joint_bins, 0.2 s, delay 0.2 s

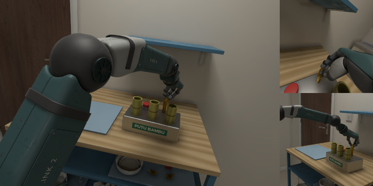R joints 6 26 77 31 36, 748 -41 169, 27 33 -91, 83 -56 5, 6, tips 16 35 124, 25 53 126, 8 57 126. Torso joints 477. Camera 39 -225 458, 84 39 -37, 46 -88 12

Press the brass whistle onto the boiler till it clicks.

128 128 129 126 128 0 128 130 127 128 127 128 128 127 128 128
